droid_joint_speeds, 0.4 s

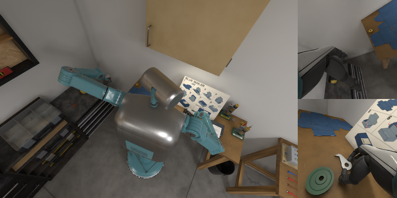R joints 7 48 -26 98 77 -48 -17, 378 -236 -4, -21 33 -92, 84 54 0, 17, tips 18 24 107, 18 68 108, 7 44 65. L joints 32 121 -64 122 79 -26 38, 285 526 192, -17 -4 -98, -95 -26 17, 96, tips 15 12 123, 21 -106 124, 4 -106 125. Torso joints 373. Base. Camera -331 -100 1149, 54 19 -82, 39 -92 4

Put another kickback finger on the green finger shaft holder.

[-0.02, 0.12, 0.07, 0.18, 0.01, -0.05, 0.15, 0.98, 0.000, 0.000, 0.000, 0.000, 0.000, 0.000, 0.000, 0.003, -0.005, 0.00, 0.01, -0.01, 0.00, 0.00, 0.01, 0.00, 0.00, 0.000, 0.000, 0.000, 0.000, 0.000, 0.000, 0.000, 0.000, 0.000, 0.000, 0.000, 0.000, 0.000]
